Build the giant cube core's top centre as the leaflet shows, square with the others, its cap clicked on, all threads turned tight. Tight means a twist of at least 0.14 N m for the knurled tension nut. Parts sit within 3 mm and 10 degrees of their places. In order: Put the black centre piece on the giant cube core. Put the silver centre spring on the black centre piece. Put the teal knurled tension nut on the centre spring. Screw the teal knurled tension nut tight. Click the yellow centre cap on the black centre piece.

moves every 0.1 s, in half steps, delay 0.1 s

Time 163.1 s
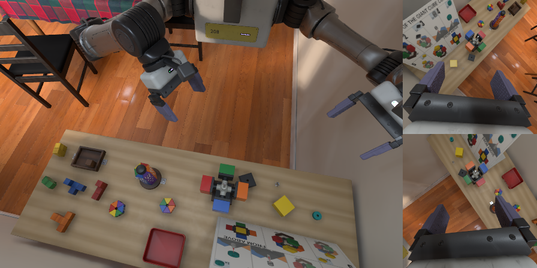C564 R491606318539585466440496420094e420608380 L577605295439575476460497592094e640627353

hold
B500499496
B500495485
B500490470
B500485456
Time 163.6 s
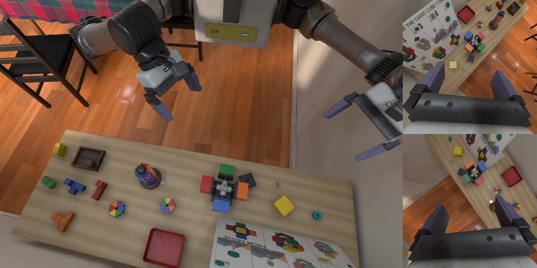C564 R487606320539585465437496422094e419609382 L572605294438576478463497593094e638627352

B501481444
B502478434
B502476428
B504476426
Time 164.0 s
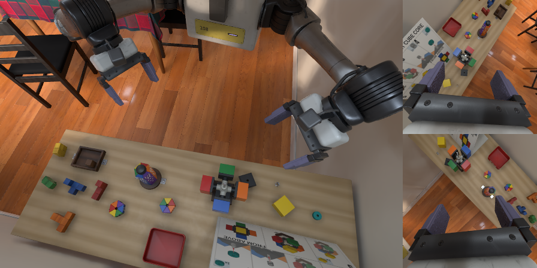C564 R456605331532585458425496434094e401609402 L535605291435575489480497598094e613627338

B506477427
B506478430
B506480438
B507484448
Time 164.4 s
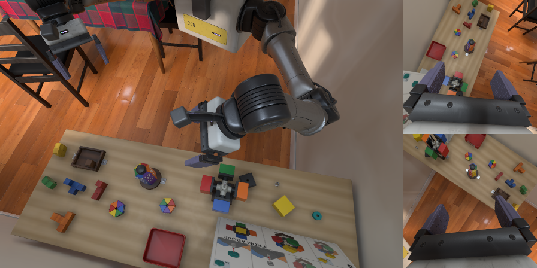C564 R421605350522585452413496451094e383609432 L490605295434575503501497600094e576627324

B506488460
B503493474
hold
hold
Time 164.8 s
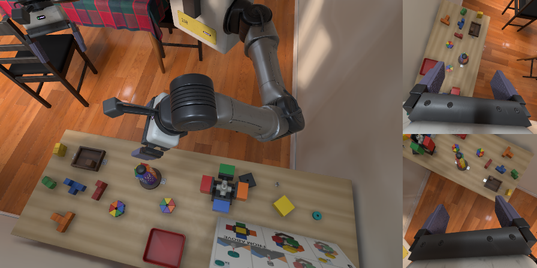C564 R405605362517585450408496461094e375609450 L468605299435575510511497599094e553627319

hold
hold
hold
hold
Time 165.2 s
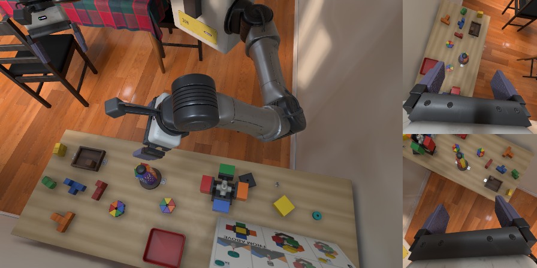C564 R406606362517585451408496461094e375609450 L469605299435575510511497599094e553627319

hold
hold
R500504500 L500504500
R500516500e500516500 L500516500e500516500
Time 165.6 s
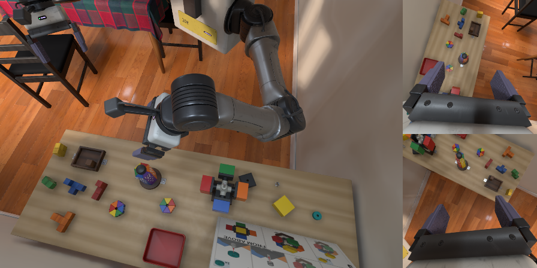C564 R406606362517585451408496461094e375608450 L469605299435575510511497599094e553627319

R500532500e500532500 L500530500e500532500
R500546500e500544500 L500544500e500544500
R500552500e499550502 L500552500e504550501
R500554500e499552502 L500556500e504552501
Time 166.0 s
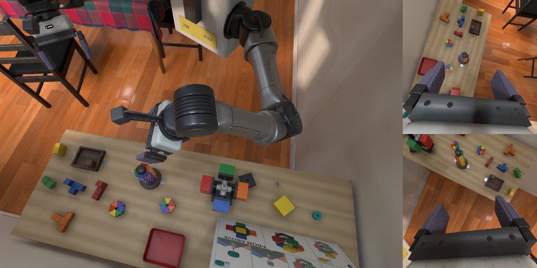C564 R406613362517585451408496461094e375614451 L469613299435575510511497599094e553633319

R500550500e499548502 L500550500e502548501
R500544500e500544500 L500544500e500544500
R500542500e500544500 L500542500e500544500
R500542500e500544500 L500542500e500542500
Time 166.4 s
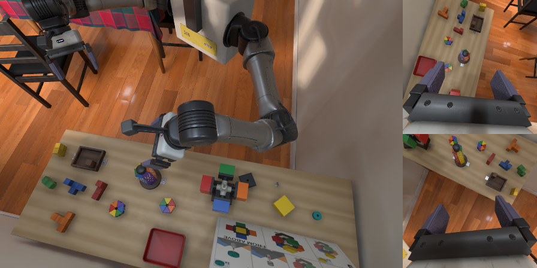C564 R406624362517585451408496461094e375625451 L469623299435575510511497599094e553643319

R500538500e500540500 L499538502e497540500
R500526500e503530500 L500526500e494532498
Re503514500 L500510500
R500502500
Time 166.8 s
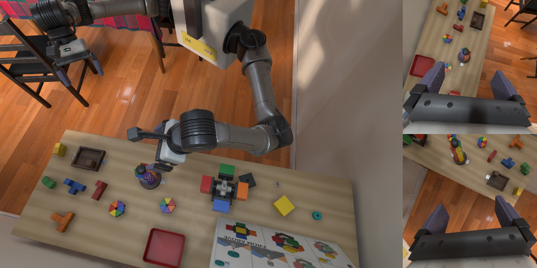C564 R406631362517585451408496461094e375633451 L469630299435575510511497599094e553652319

hold
hold
hold
L510502500500498500480
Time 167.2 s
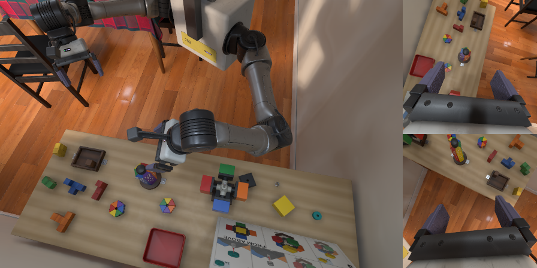C564 R406631362517585451408496461094e375633451 L469630299435575510511497599094e553652319

L524500500500496500500
L547500500500494500500
L569502500499492502500
L590506498499488502500
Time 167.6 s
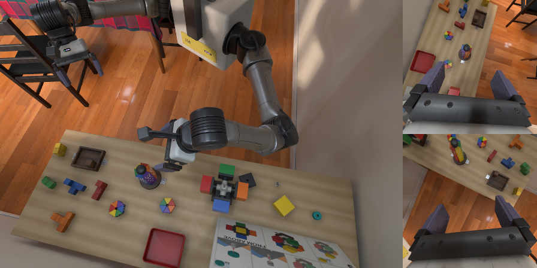C564 R406630362517585451408496461094e375633451 L478630299434575506506497600086e561653320

L604514499499486502500
L604534499500486500500
L599554500500488500500
L592570500499488502500
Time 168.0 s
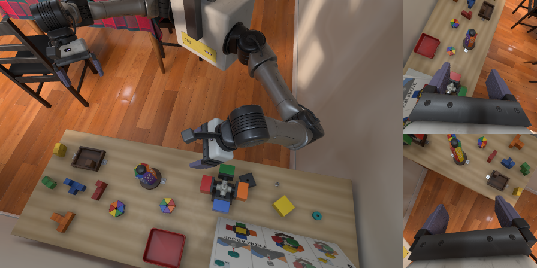C564 R406631362517585451408496461094e375633451 L497635299433575500497498600074e579656324

L586578500499490502500
L582582500500490500500
L582582500500490500500
L583582498500488500500
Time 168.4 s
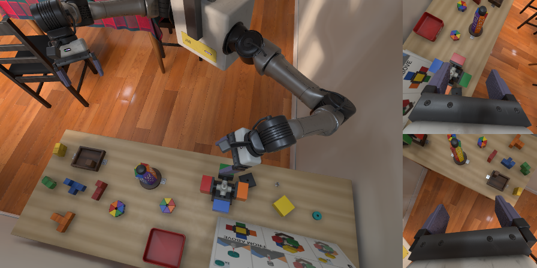C564 R406631362517585451408496461094e375633451 L517654299433574493488499599074e611650344

L583582498499488502500
L580582499499490502500e553438577
L577584499499490502500
L573588498499490502500
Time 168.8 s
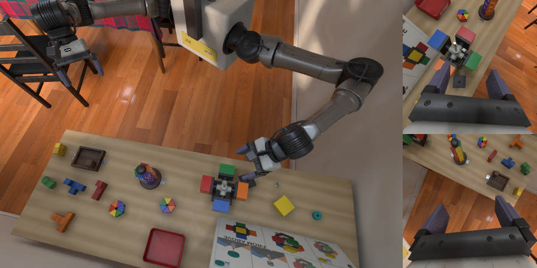C564 R406631362517585451408496461094e375633451 L532669299433573488482499598074e622637359

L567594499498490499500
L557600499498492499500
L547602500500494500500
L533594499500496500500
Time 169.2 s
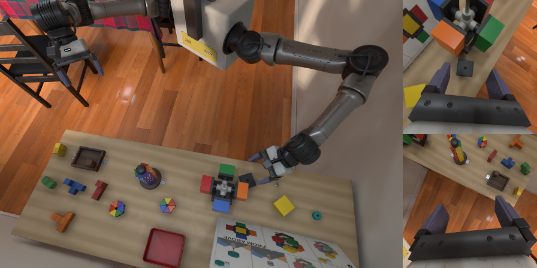C564 R406631362517585451408496461094e375633451 L546690299434573483475500597074e627633367

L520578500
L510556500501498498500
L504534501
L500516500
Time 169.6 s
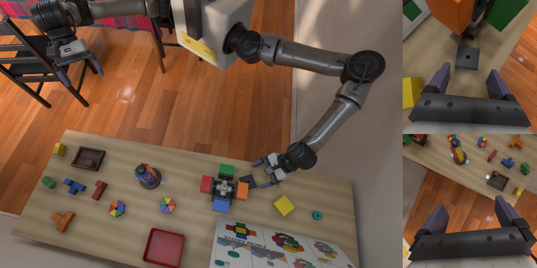C564 R406631362517585451408496461094e375633451 L550705299434573482473500596074e626637366

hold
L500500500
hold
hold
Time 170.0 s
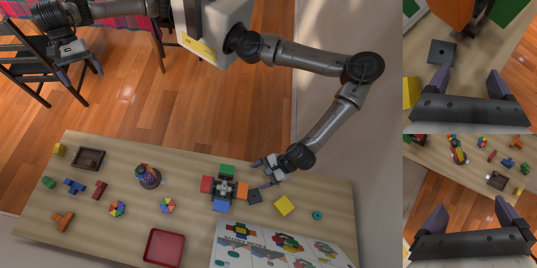C564 R406631362517585451408496461094e375633451 L550706299434573482473500596074e626637365

hold
L501498498500500500491
L502494494
L504496481
L510498465
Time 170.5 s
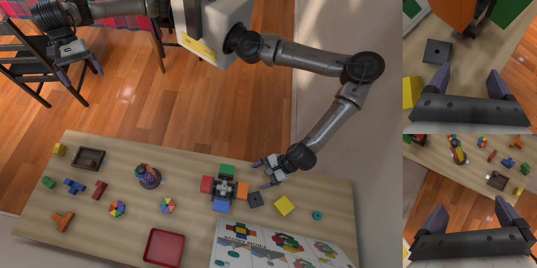C564 R406631362517585451408496461094e375633451 L550705298434573482473500596074e626637365

L515500449499502502500
L516498440
L514500451
L509500470
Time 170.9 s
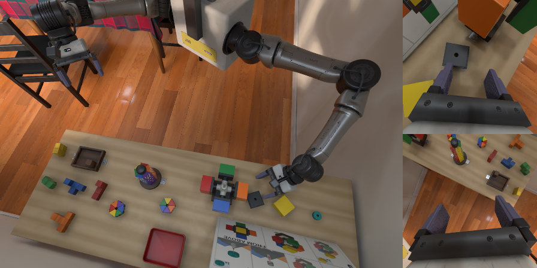C564 R406631362517585451408496461094e375633451 L553705287434573483474500597065e624641361

L505500486
hold
hold
hold
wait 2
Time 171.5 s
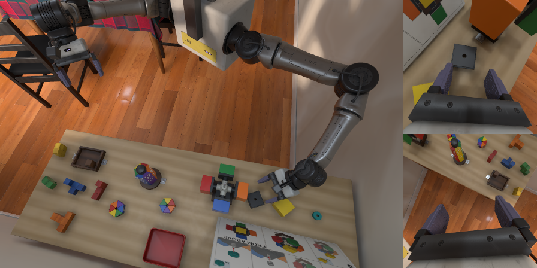C564 R406631362517585451408496461094e375633451 L554705285434573482474500597065e623642359

hold
L500488500
L497474498
L490470490500500497500
L480474483
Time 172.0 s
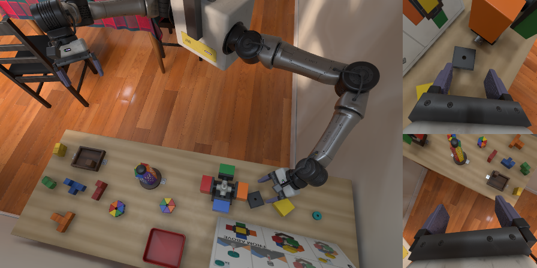C564 R406631362517585451408496461094e375633451 L554702284434573482474500597065e623642359

L469486478501498496500
L464500474
L471508479501500496500
L484512488
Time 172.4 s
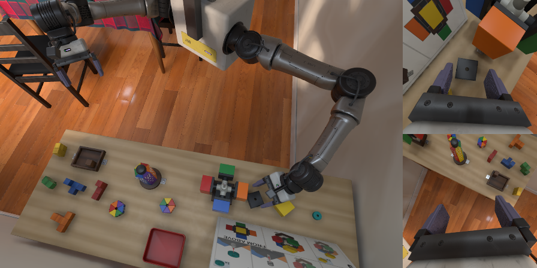C564 R406631362517585451408496461094e375633451 L547700279436575482474500596065e620644355

L494510495
L498508499
L500504500
hold
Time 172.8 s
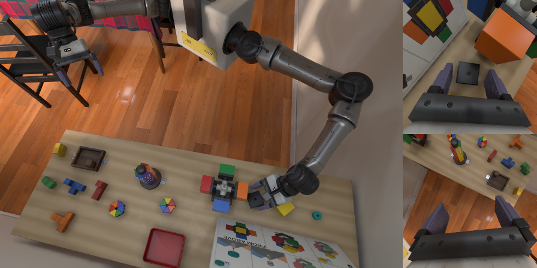C564 R406631362517585451408496461094e375633451 L546701278437575482474501596065e619646353

hold
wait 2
L500508500
L500520500502500501500
L500534500
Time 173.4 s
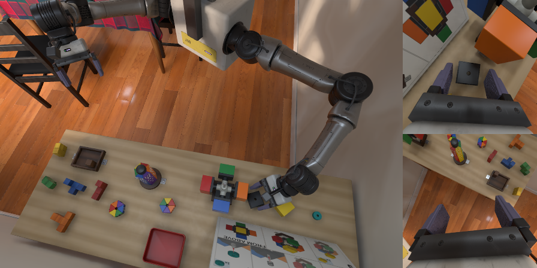C564 R406631362517585451408496461094e375633451 L546703278437575483474500596065e618647352

L500538500500500500479
L499532502
L500520500
L502510501
